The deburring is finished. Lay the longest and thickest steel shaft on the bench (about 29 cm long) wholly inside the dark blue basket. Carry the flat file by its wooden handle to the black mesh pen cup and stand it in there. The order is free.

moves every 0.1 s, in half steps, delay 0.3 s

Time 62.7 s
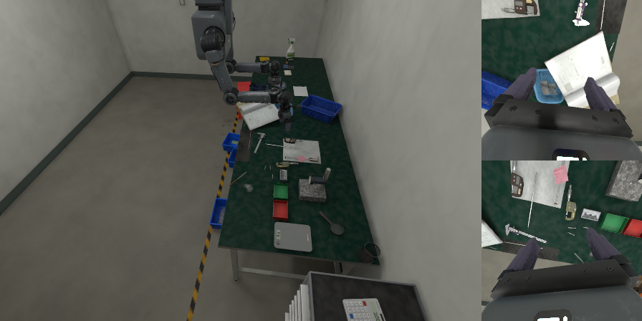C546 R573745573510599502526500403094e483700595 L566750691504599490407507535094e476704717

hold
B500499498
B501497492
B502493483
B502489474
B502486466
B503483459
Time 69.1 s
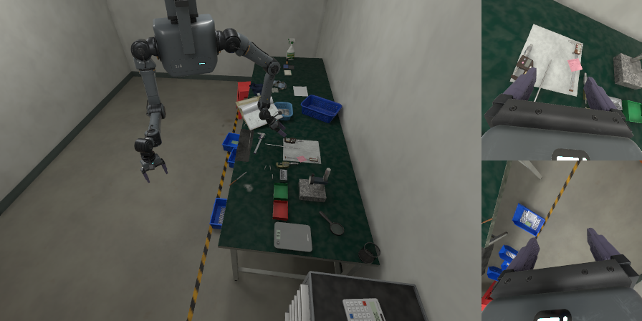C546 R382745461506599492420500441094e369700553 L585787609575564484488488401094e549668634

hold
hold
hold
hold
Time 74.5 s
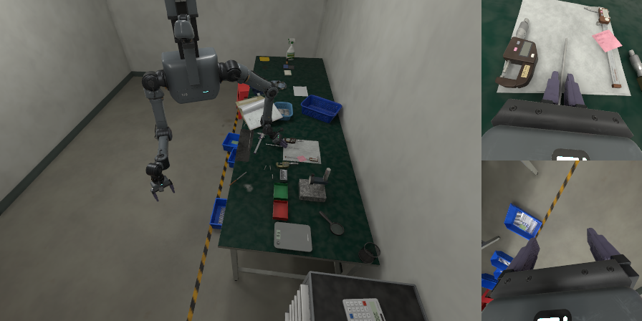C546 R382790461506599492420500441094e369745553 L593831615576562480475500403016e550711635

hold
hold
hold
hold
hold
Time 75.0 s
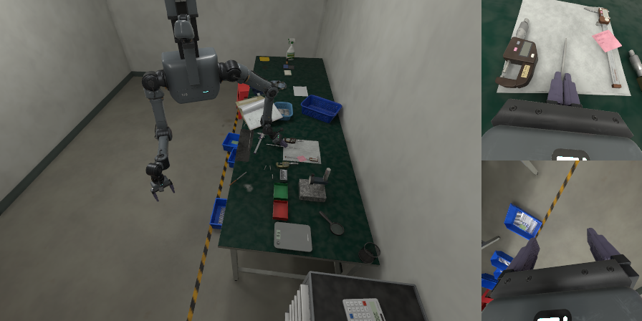C546 R382791461506599492420500441094e369745553 L593831615576562480475500403006e550711635

hold
L500494500
L500484500
L504468503
L509454504500502500500
L515438508
L522426511500502500500
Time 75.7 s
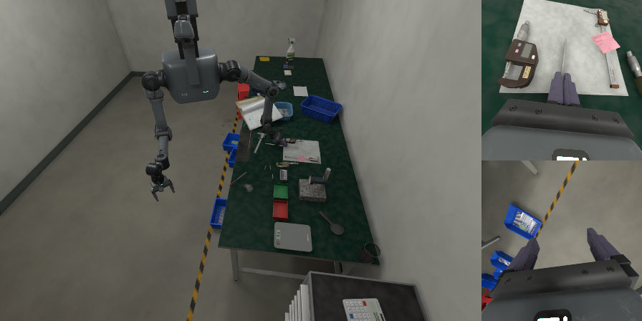C546 R382791461506599492420500441094e369745553 L592829615576562480475500403005e551710635

L527420513500504500500
L531420516
L529428517500502500500
L528442515500502500500
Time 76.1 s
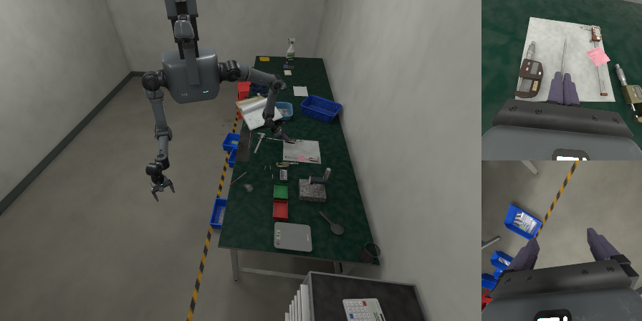C546 R382791461506599492420500441094e369745553 L597812618576562479473500404005e560693635

L522460511500502500500
L515476508
L506490504
hold
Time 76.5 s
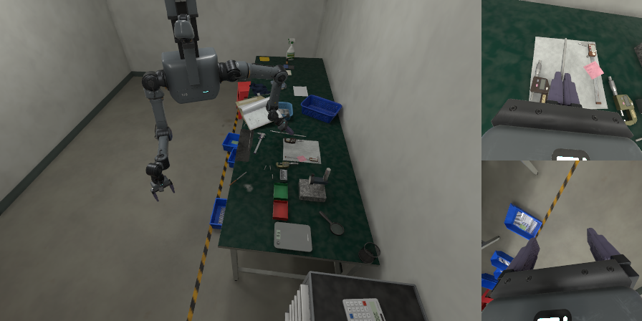C546 R382791461506599492420500441094e369745553 L602800621575562478472500404005e564682634

L500500500
hold
hold
B498504501
B496510502
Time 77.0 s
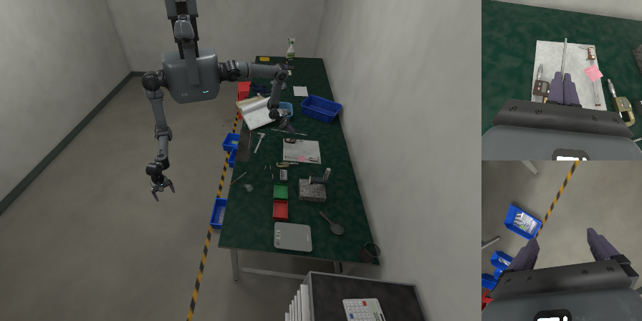C546 R382790461506599492420500441094e369745553 L603798621575562478472500404005e565679634

B493518503
L504498503500502500500 B489525504
B486532505
B483538506
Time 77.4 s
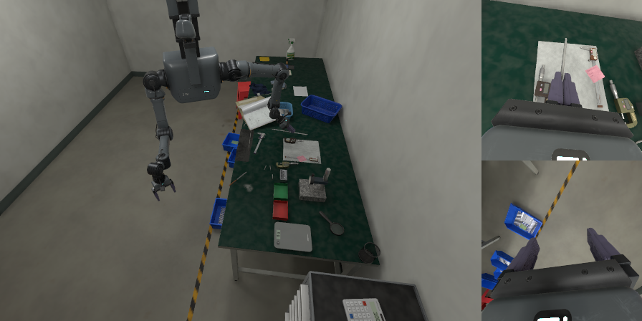C546 R384790462506599492420500440094e371745554 L606798624575562478472500404005e566679635

B481544507
B479549508
B477554509
B475558510
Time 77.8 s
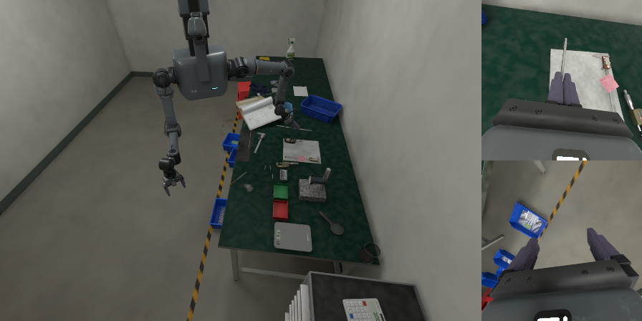C546 R399790472506599492421500439094e383745562 L618798637575562479473500404005e577679647

B473560511
B472562511
B472564511
B472565511
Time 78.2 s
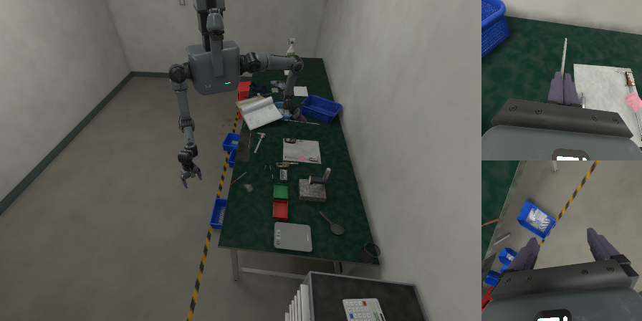C546 R424790487506599492423500437094e405745577 L638798659576562481476500403005e596679667

B473564510
B473562510
B473561510
B474558510
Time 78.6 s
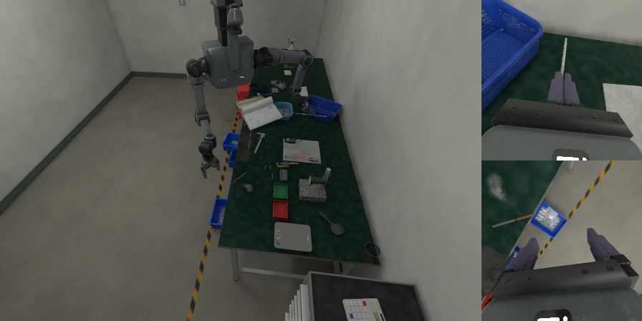C546 R453791507507599492425500434094e430745595 L660798686577562484479500402005e618679692

B476554510
B478550509
B481546507
B483540506
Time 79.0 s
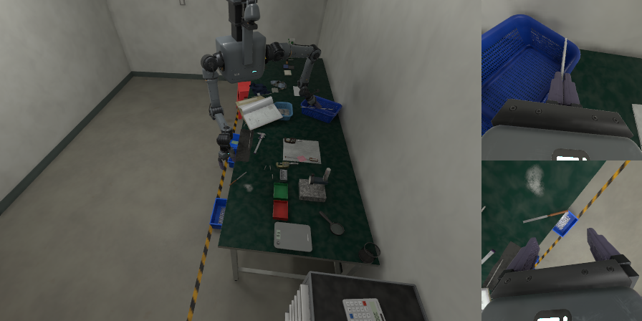C546 R478791526507599493427500432094e453745614 L680798711577562486482500402005e638679716

B486534506
B488527505
B491519503
B495512502
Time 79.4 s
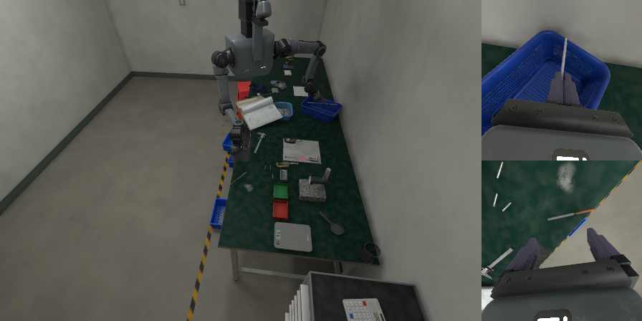C546 R496791540507599493428500430094e470745628 L694798729577562488484500401005e652679735

hold
L498500496
hold
hold
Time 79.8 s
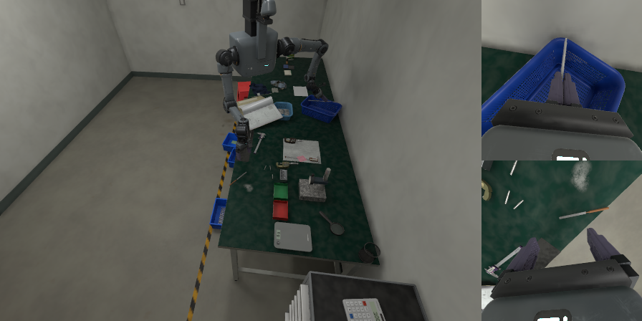C546 R503791546507599493429500430094e477745635 L699798737577562488485500401005e659679743

hold
hold
hold
L497508499
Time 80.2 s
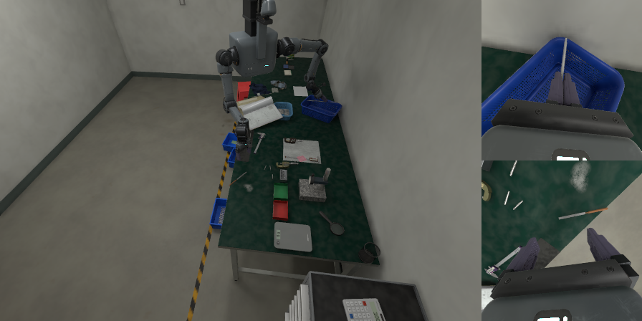C546 R503791546507599493429500430094e477745635 L699798737577562488485500401005e659679743

L495520498
L491540496
L491558496499500498500
L494576496
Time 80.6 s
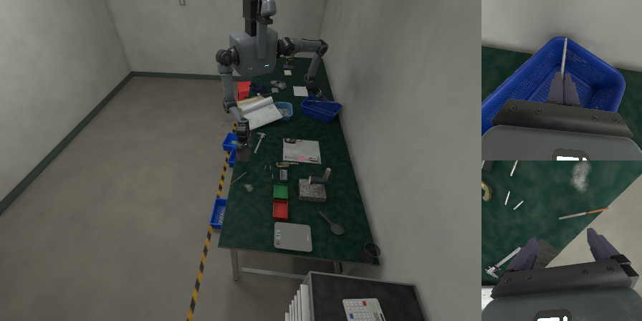C546 R503791546507599493429500430094e478745635 L699799736577562488485500401005e659679743

L496586497
L497582499
L498574501
L498558501
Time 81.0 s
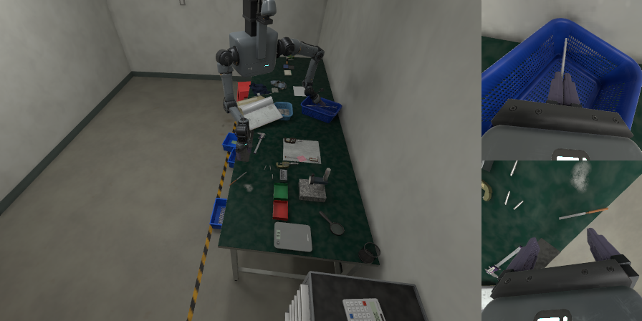C546 R503791546507599493429500430094e478745635 L698814736578561488485500401005e654692745

L498540501
L501522502
L500512500
hold
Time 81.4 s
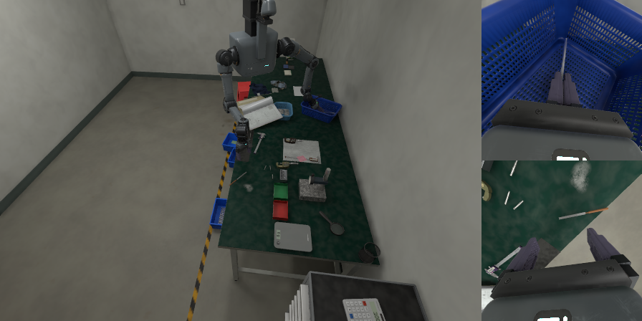C546 R503790546507599493429500430094e478745635 L697829736578561488485500401005e646708744

L500502500
hold
hold
L502498499500500500518
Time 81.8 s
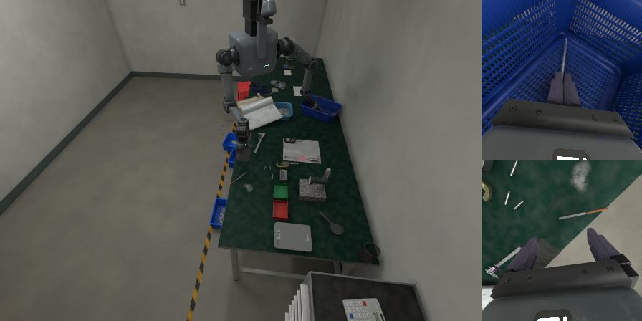C546 R503791546507599493429500430094e478745635 L697831736578562488485500401005e644711744

hold
hold
hold
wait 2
L498498501
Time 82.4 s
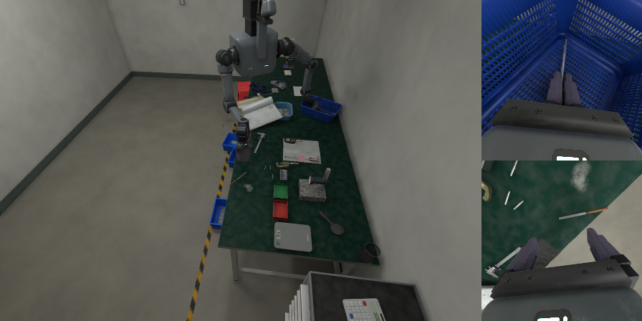C546 R503791546507599493429500430094e478745635 L697831736578562488485500401015e644711744

L498490501
L498478501
L498460501
L496442502
L494426501
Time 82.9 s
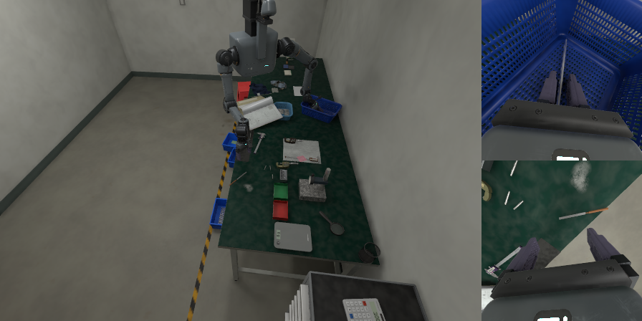C546 R503791546507599493429500430094e478745635 L697830736578562488485500401023e645710744

L491418500
L483416502
L475420504
L463426508
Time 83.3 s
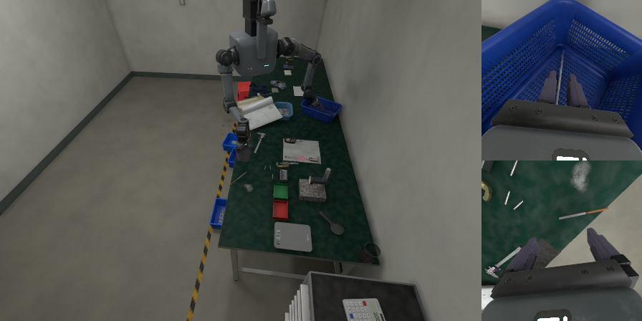C546 R503791546507599493429500430094e478745635 L696818736578562488485500401023e651698745

L454434508
L452444507
L454452508
L467466506
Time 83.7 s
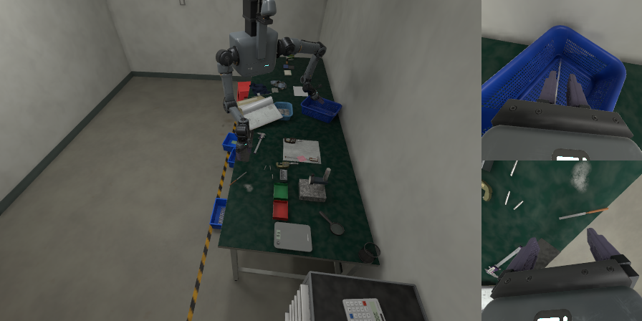C546 R503791546507599493429500430094e478745635 L690800737578562488485500401023e657683745

L479480504
L491492500
hold
hold
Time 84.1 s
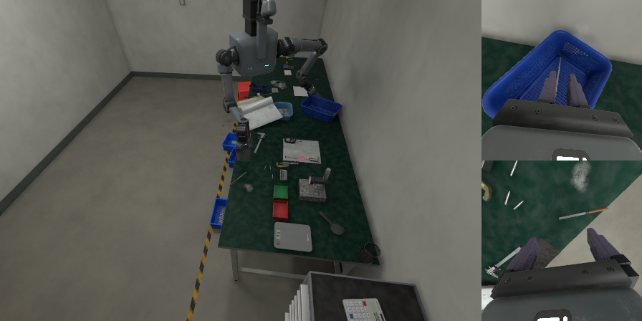C546 R503791546507599493429500430094e478745635 L681790738577562488485500401023e658678745

hold
L500500500
hold
B501498500
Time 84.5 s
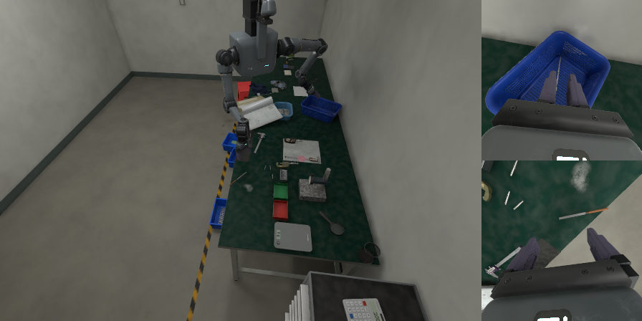C546 R503791546507599493429500430094e478745635 L680788738578562488485500401023e658678745

B503494500
B505490500
B508486500
B510482500
B512478500
B514474500
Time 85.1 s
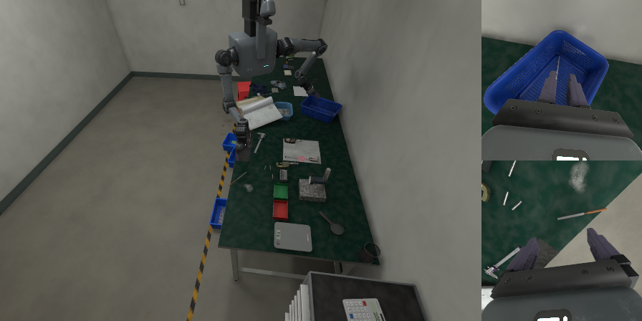C546 R501791543507599493429500430094e475745632 L678788736578562488485500401023e655678742

B516471500
B517467500
B519464500
B521461500
